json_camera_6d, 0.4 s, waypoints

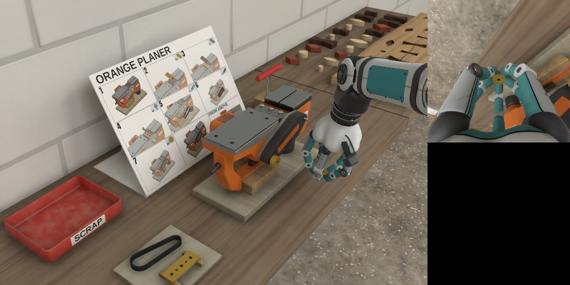R 246 63 1054, -14 76 63, -60 -57 56, 20, tips 0 -18 147, 17 -5 146, 11 15 146, -11 15 146, -17 -5 146. Base. Camera 698, 0 -84 -54
{"arm": {"position": [0.246, 0.063, 1.054], "rotation": [-0.791, 0.301, -0.533, -0.597, -0.573, 0.561], "gripper": 0.020, "thumb": [0.000, -0.018, 0.147], "index": [0.017, -0.005, 0.146], "middle": [0.011, 0.015, 0.146], "ring": [-0.011, 0.015, 0.146], "little": [-0.017, -0.005, 0.146]}, "base": [0.000, 0.000, 0.000]}

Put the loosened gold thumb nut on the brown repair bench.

{"arm": {"position": [0.244, 0.107, 1.075], "rotation": [-0.845, 0.289, -0.450, -0.535, -0.461, 0.708], "gripper": 0.006, "thumb": [0.000, -0.007, 0.141], "index": [0.001, -0.002, 0.137], "middle": [0.001, 0.004, 0.138], "ring": [-0.001, 0.002, 0.138], "little": [-0.003, 0.000, 0.138]}, "base": [0.000, 0.000, 0.000]}
